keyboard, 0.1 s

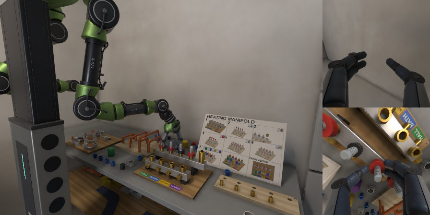R 57 363 866, -2 100 -1, -98 -2 -22, 32, tips 0 -24 145, 12 25 146, -12 24 146. L -427 2 1246, 50 -47 73, 27 88 38, 44, tips 0 31 145, 12 -30 147, -12 -30 147. Base. Camera 481, 0 17 99, 100 0 0

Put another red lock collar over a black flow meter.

R> r11 w1 z6
